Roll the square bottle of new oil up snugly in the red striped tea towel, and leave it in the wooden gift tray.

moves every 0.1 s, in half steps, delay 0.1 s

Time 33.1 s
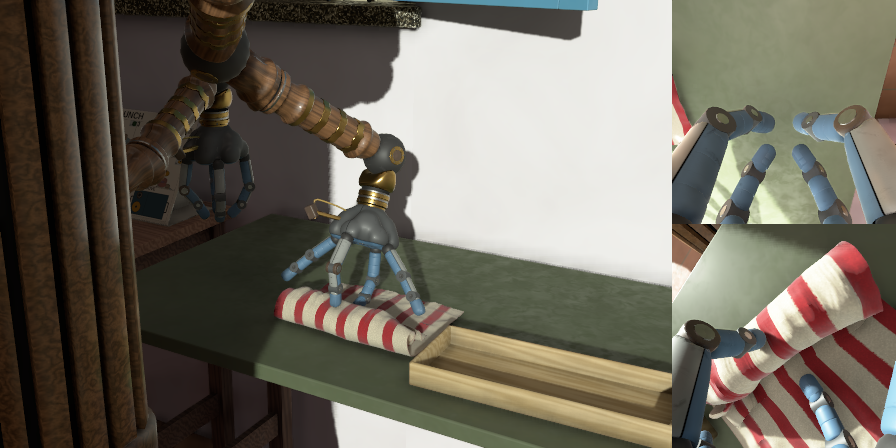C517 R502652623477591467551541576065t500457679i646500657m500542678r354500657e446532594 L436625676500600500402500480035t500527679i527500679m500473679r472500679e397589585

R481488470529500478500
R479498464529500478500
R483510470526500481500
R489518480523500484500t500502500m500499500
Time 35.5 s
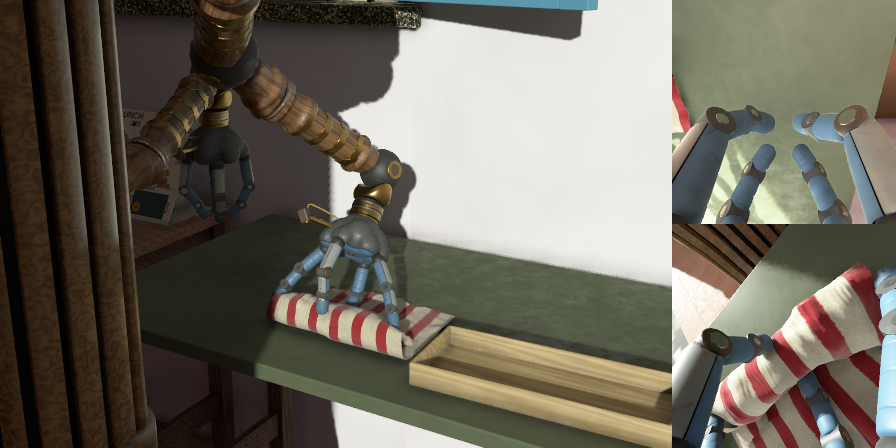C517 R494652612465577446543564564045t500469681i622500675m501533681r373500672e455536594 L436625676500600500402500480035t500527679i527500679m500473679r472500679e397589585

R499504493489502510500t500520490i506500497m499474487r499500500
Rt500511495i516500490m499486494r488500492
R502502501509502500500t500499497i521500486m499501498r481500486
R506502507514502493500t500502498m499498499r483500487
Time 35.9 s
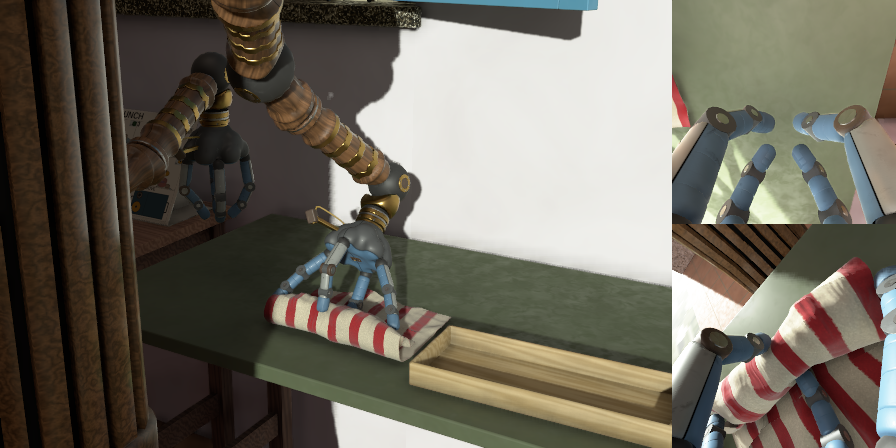C517 R494653611460568438538573556044t500468681i626500672m501532680r371500671e466541593 L436625676500600500402500480035t500527679i527500679m500473679r472500679e397589585

R511500516518500488500t500498498i511500492m499506500
R514496522524500486500t500501498i507500495m499504500e463474510
R516496523525500483500t500496497i505500496m500509500e454470510
R516496523528500482500t500502497m500503500
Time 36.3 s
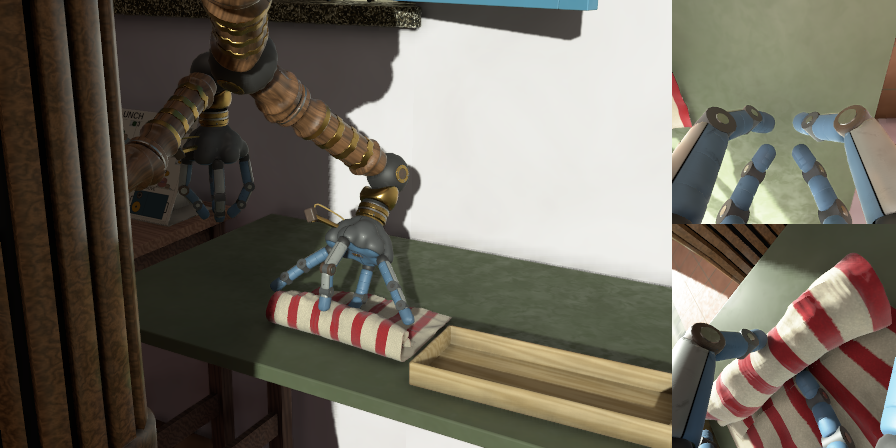C517 R497653615466579450544561566055t500460680i645500658m500535679r354500658e455534595 L436625676500600500402500480035t500527679i527500679m500473679r472500679e397589585

R513494519529500480500t500499497m500507500
R510490513532500477500t500496497i502500498m500510500
R499490497533500475500t500494498m500511500
R488486482532500477500t500494500e399474477
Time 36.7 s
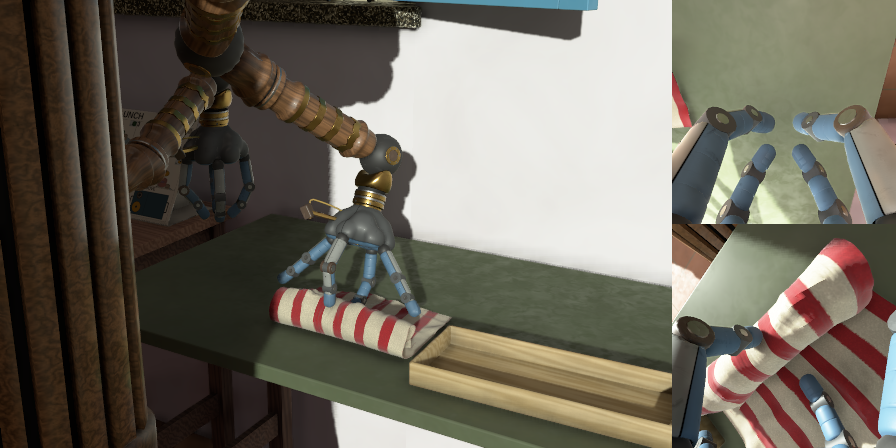C517 R500651619476591465551542575068t500454677i643500660m500542679r354500658e444530595 L436625676500600500402500480035t500527679i527500679m500473679r472500679e398589586

R481488470532500477500t500497501e399474470
R480496467532498477500t500500502
R484510471527498479500t500502502
R491518481523500484500t500500501m500498500
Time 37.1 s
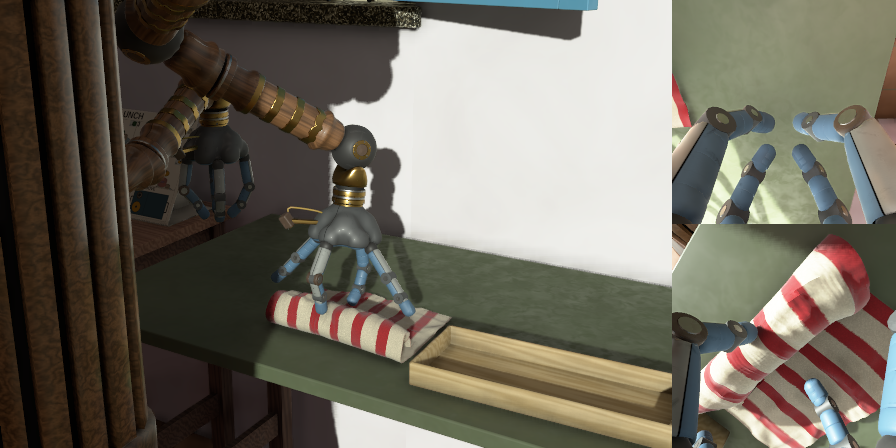C517 R497650615492599489555514582082t500448678i643500660m500550679r354500658e421525588 L435625676500600500402500480035t500527679i527500679m500473679r472500679e398589586

R496518489515500491500t500505500m500492500
R500512496506500496500t500501500m500488500
R501506498m500488500
Rt500499500m500488500
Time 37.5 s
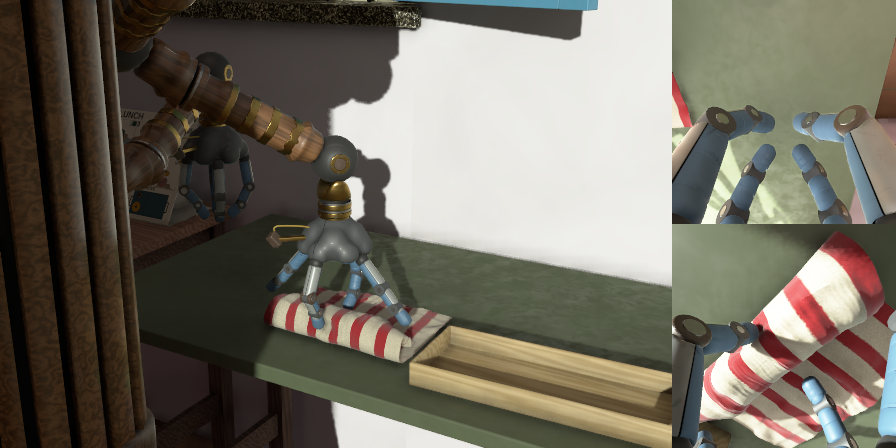C517 R496653613500600500556500583074t500450679i643500660m500543679r354500658e413527582 L436625676500600500402500480035t500527679i527500679m500473679r472500679e398589586

Rm500488500
Rm500488500
R501498498t500503499i502500498m500498499
Rt500511498i501500499m500492496r502500502
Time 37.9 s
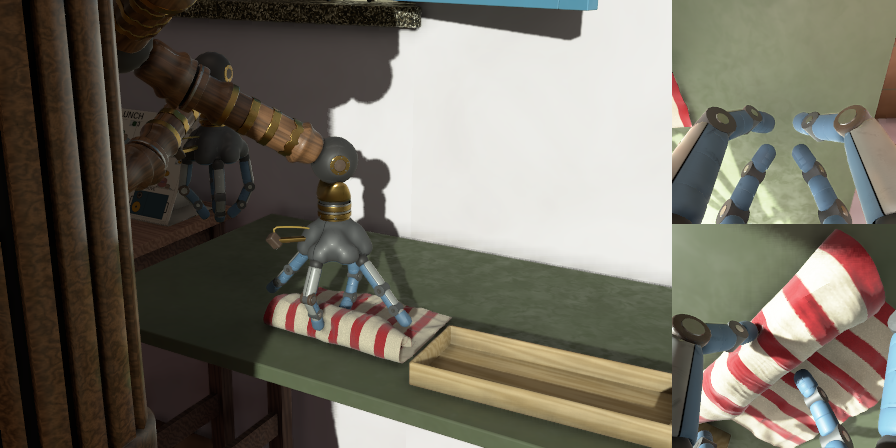C517 R496654613500600500556500583061t500448679i643500660m500529679r354500658e413527582 L436625676500600500402500480035t500527679i527500679m500473679r472500679e398589586

Rt500505500i503500497m500495500r500501500
Rt500509500m500498501r500500499
Rt500511500m500499502
Rt500513500m500499501
